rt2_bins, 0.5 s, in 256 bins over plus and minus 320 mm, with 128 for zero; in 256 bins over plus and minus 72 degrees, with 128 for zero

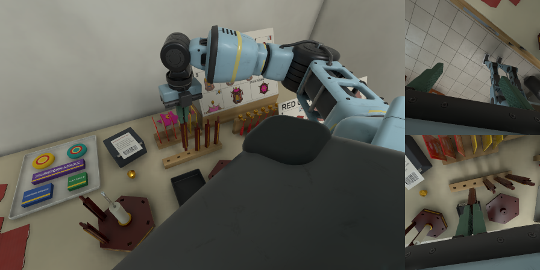R 484 -328 1004, 0 1 -100, -33 -95 -1, 5. L 279 402 1147, 0 0 -100, 0 -100 0, 110. Base. Head -45 46. Camera 125 -57 1394, 49 -49 -72, -71 -71 0

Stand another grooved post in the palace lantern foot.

0 112 173 131 127 128 127 255 128 128 128 128 128 128 0 128 128 128 128 128
